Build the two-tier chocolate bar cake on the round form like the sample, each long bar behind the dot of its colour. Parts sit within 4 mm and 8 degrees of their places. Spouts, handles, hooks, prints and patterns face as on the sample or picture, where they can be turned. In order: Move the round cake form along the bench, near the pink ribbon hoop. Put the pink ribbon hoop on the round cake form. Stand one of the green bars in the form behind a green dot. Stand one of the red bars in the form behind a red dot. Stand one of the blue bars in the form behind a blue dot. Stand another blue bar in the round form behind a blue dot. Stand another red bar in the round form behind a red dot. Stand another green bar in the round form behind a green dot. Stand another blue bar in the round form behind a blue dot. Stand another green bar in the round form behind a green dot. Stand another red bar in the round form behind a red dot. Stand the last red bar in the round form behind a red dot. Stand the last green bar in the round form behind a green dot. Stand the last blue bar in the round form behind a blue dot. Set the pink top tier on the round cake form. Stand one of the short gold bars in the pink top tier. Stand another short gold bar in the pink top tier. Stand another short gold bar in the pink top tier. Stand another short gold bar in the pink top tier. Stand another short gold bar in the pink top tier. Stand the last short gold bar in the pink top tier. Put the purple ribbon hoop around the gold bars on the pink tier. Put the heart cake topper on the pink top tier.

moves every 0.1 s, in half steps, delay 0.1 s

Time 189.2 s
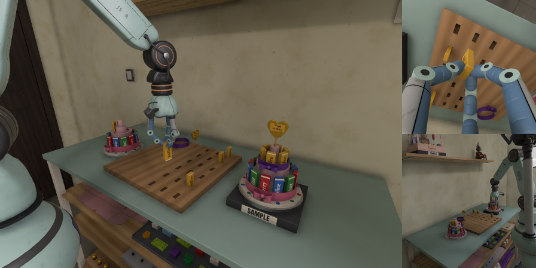C520 R470559396501600500429500571007t500485646i506507643m494507642e412444357

R408490608500548502500
R408500610500548502500
R406502610500548502500t500522487i491483490m507484492
R406502610500550502500
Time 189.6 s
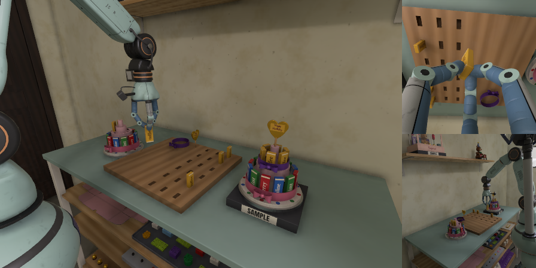C520 R448554422500600498462502592006t500485646i506507643m494507643e407444364

R406502612500550502500i492483491m506484492
R405504614500550500500
R404504612500550500500t500523486i493483491m505484492
R406502612502548502500
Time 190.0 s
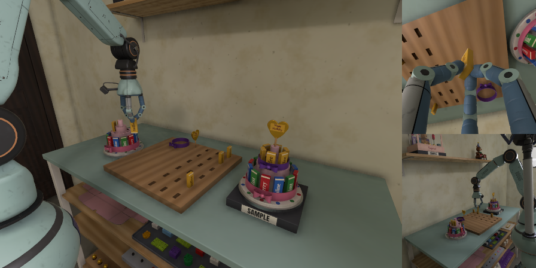C520 R430554443500600497494503600007t500484646i506507643m494506643e405448373

R406502610502548502500i494482491m504483493
R408504608500548500500
R414504602500544500500
R426504588500538502500i495482492m503483494
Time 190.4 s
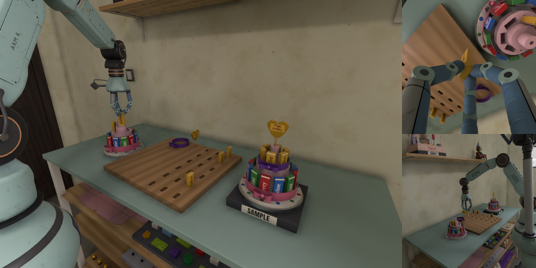C520 R410554467500600497530503595007t500484646i506506643m493506643e401455389

R440504569500532502500
R461504545502520500500
R477502527502512500500
R490502510
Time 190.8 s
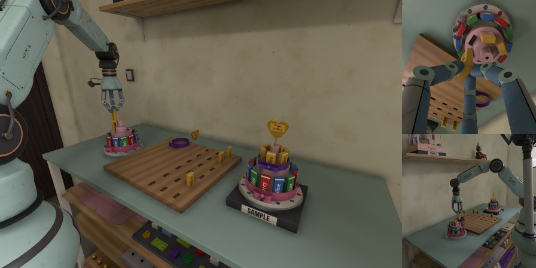C520 R396554482499600497552503585007t500484646i506506643m493506643e396464402

hold
R500500500
Rt500525485i496483492m502484494
hold
hold
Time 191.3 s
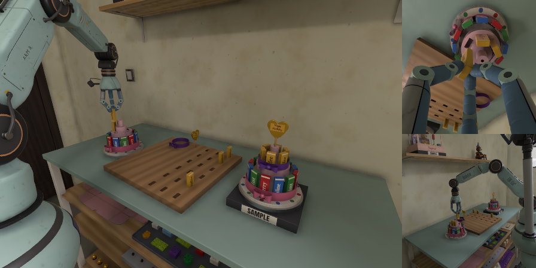C520 R395554483498600498553503585007t500484646i506506643m493506643e396464402

R500506502
R498514502500498498500
R498538502
R498560502500498498500
R500562502
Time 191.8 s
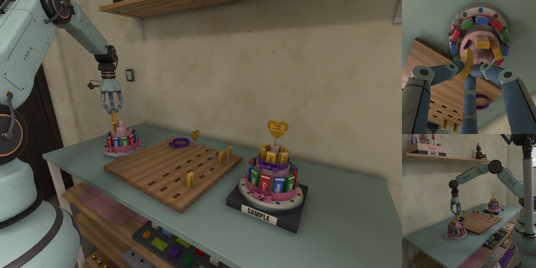C520 R395558483499600498552502585007t500484646i506506643m493506643e395466403

R500554500
R500536500
R500520500
Rt500525484i496483493
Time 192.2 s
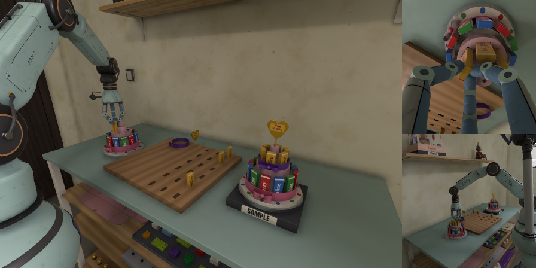C520 R395570484500600498552502585007t500484646i506506643m493506643e395470407

hold
hold
Rt500514493i496494497m503494498
Rt500500501i499500500m501500500
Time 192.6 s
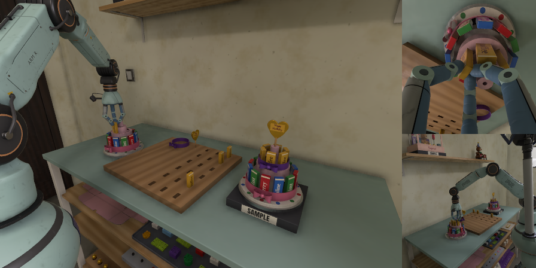C520 R395571484500600498552502585007t500484646i507506643m493506643e395470407

Rt500498500i502501500m498501500
Rt500496500i504501500m496501500
Rt500497499m496501500
Ri503501500
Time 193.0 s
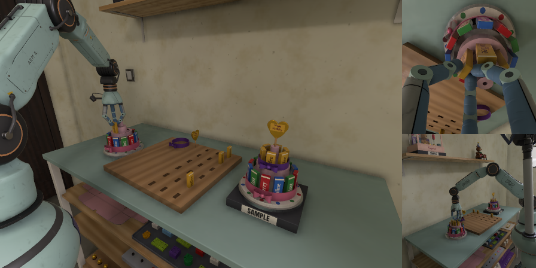C520 R395571484500600498552502585012t500481647i508508644m492507643e395470407

Ri504502501m496502501
Ri506502502m495502502
Ri506502502m494502502
Ri505501502
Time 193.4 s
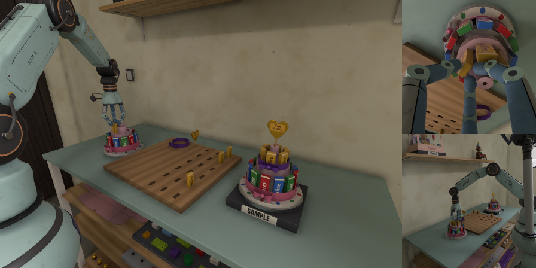C520 R395571484500600498552502586021t500479646i514509645m486509645e395470407

Rm497501501
Ri502501501m498501501
hold
R502490500t500496500i506503500m496502500
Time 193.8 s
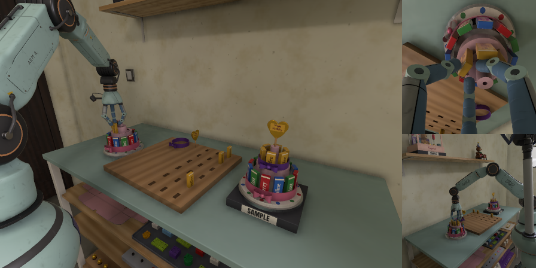C520 R395571484500600498552502585025t500479646i517510646m483510646e395470407

R504472498500498498500i506503500m496502500
R516450496500494498500i504502500
R534430493500490500500i501500500
R560436489502482500500
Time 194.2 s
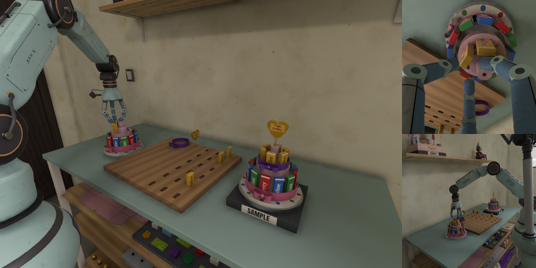C520 R397563483501600498549502587034t500475646i522513646m479513646e397466403

R588462482502472500500
R610488478502466500500
R627498475502460498500
R637500473502456498500
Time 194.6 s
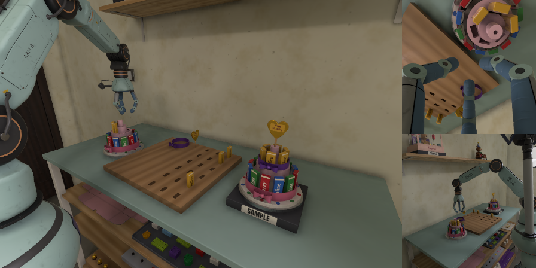C520 R414556480501600500533500595035t500475646i522513646m479513646e403463399

R641500471502456498500
R639500471502456496500
R639500471502456496500
R639502473502456496500
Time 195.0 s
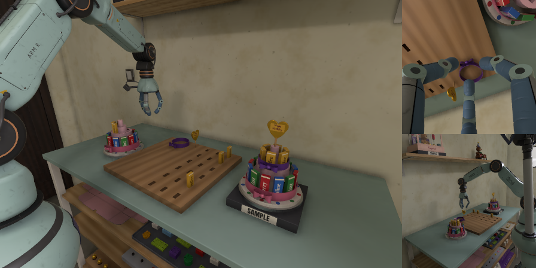C520 R445556474502600502499498600035t500475646i522513646m479513646e415463396

R641502471502454496500
R639500471502454496500
R641500473502454494500
R641504473502456494500
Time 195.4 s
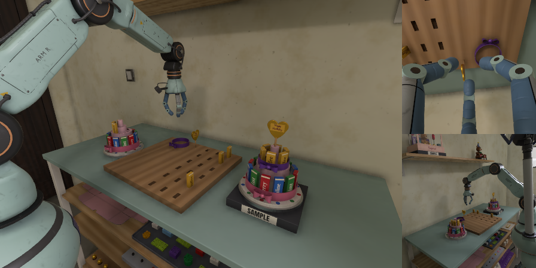C520 R480556467503600505462497592035t500475646i522513646m479513646e432471395

R639510473502456494500
R637532473502456494500
R627562475502460494500
R614586477500464494500
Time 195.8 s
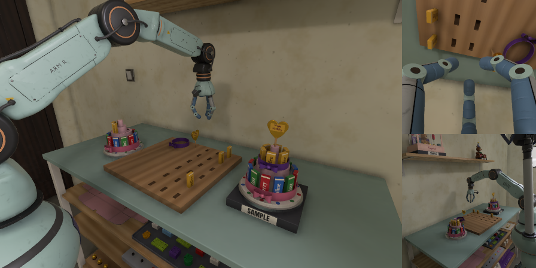C520 R511560461504600507434498575035t500475646i522513646m479513646e449488396

R592600482500470494500
R562592489502480496500
R538572495502488496500
R520544500500494498500
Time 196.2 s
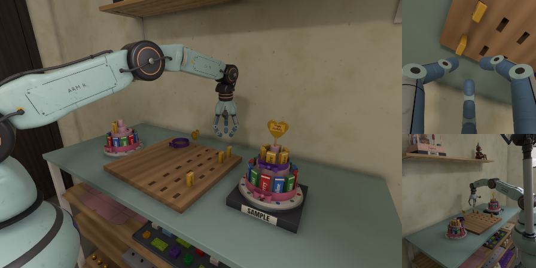C520 R529580457505600508420499561035t500475646i522513646m478513646e460507397

hold
R500506502
hold
R500500500
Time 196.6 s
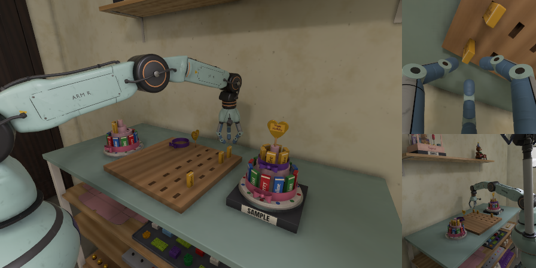C520 R530584457506600508419500559035t500475646i522513646m478513646e461510397

hold
hold
R498508500
R498518498
R500532498500498500500t500505498i493496497m507496497
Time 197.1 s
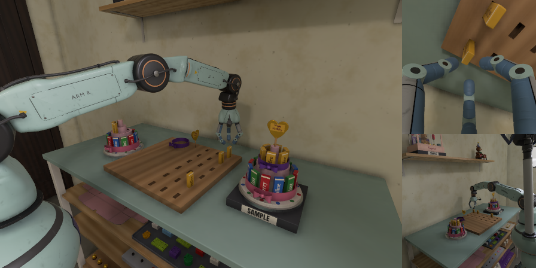C520 R530585457506600508419500559035t500475646i522513646m478513646e461510397

R500542498t500503500i497499500m502499500
R500538498t500506498i492495497m508495497
R500522500t500501501i499500501m501499501
R500510500t500502501i498499501m501499501
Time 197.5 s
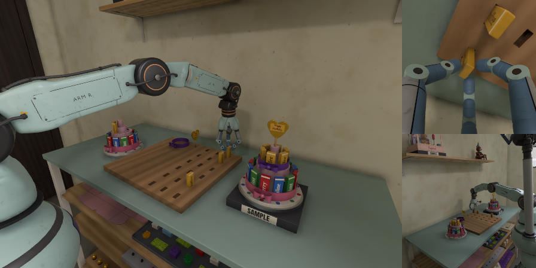C520 R530593457506600508419500559022t500480645i516509645m484509645e461512397

Rm501500502
Rt500503501i498499501m502499501
Rt500504500i497498500m503498500
Rt500504500i496498500m504497500
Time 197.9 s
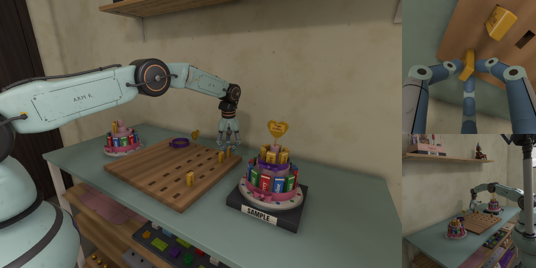C520 R530594457506599508419500559019t500482647i515509647m485509647e461513397

Rt500501500i496497500m504497500
Rt500505498i494496497m506496497
Rt500514493i486491491m515491490
Rt500521488i479487484m523486483
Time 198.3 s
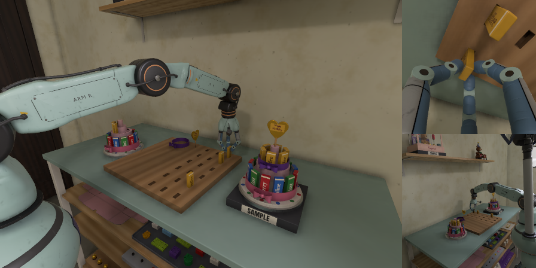C520 R530593457506599508419500559013t500483647i511507646m489507646e461513397

R500498500t500521488i480487484m520486484
R500488500t500522488i483487487m516487487
R498470502i484486487m516486487
R494432502t500521488i483487486m517487486
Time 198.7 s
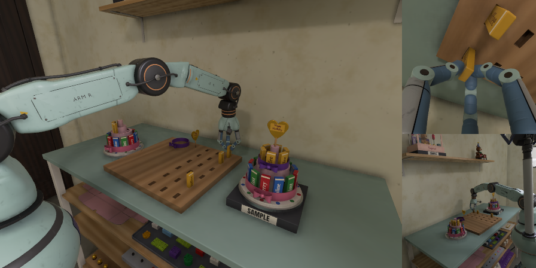C520 R530590457506599508419500559006t500485646i506507643m495507643e461511397

R486396504500498500500t500521489m517486486
R464372509500494500500
R440370515500492500500
R412394522500488500500
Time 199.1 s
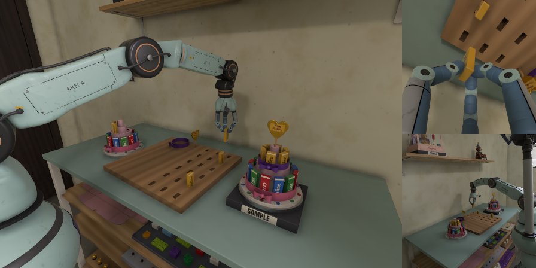C520 R525568458506599509417500556006t500485646i506507643m495507643e457500396

R391432528498486500500
R373464535498482500500
R365488537500482500500
R363498535500482500500
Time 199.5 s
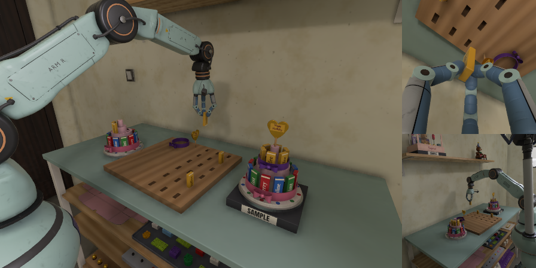C520 R496555466506599509411501545006t500485646i506507643m495507643e438475395

R361500537498480500500
R363500537498480500500
R363500537500480502500
R363500537500482502500
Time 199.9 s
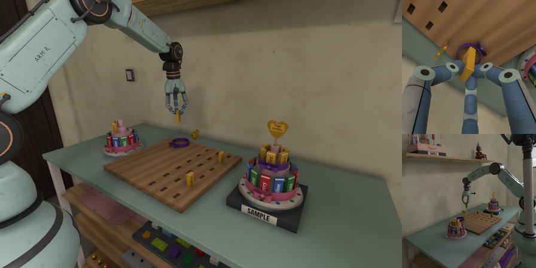C520 R469555473505599509406502533006t500485646i506507643m495507643e426467395

R363500537500482500500
R363500537500482500500
R361500537500480500500
R369500535500482500500
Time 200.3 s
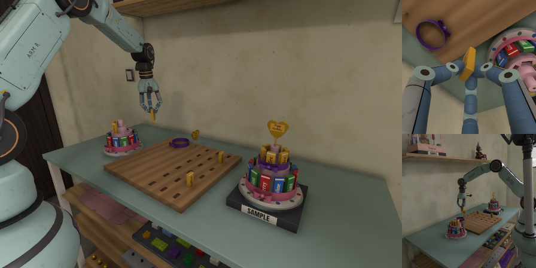C520 R438555481505599510402503519006t500485646i506507643m495507643e413463396

R377500533500482502500
R393500530500484502500
R417498524500488500500
R446500513
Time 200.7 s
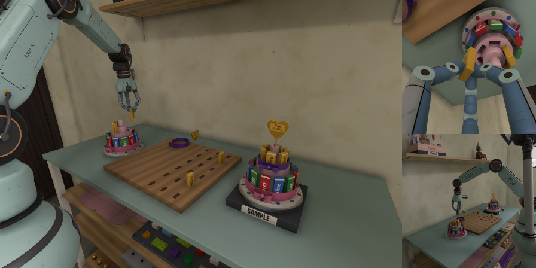C520 R411555488504599510400503506006t500485646i506507643m495507643e401463400

R468500509500496502500
R486500504
hold
hold
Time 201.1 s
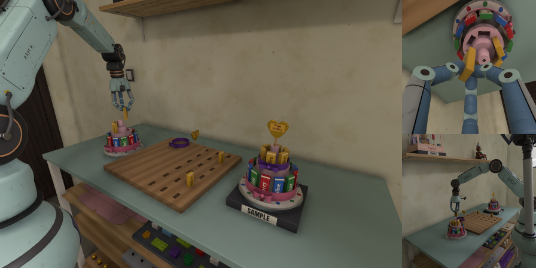C520 R406555489503599510400503504006t500485646i506507643m495507643e399464401

hold
R500504500
R500514500502500498500
R500538500
R500558500502500498500
